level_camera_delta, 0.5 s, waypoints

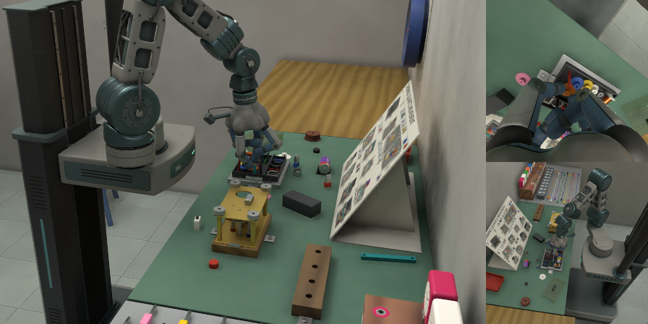R 33 563 1303, 12 99 2, 44 -7 89, 14, tips 0 -17 157, -23 0 98, 0 16 158, -21 0 124. Base. Camera 617, 1 40 92, 100 -2 0

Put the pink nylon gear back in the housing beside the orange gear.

R500479494500506501502t500499501i500500500m500501500r500500500 B500500500
